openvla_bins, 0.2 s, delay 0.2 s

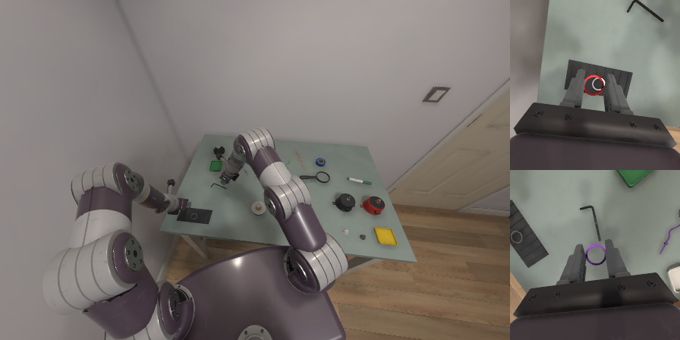R -160 52 921, -37 40 84, 49 -68 54, 34. L -344 168 833, 3 23 97, 100 7 -5, 34. Base. Camera 865, 0 -63 -78

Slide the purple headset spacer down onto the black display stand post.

128 128 128 128 128 128 66 128 128 128 128 128 128 66 167 130 123
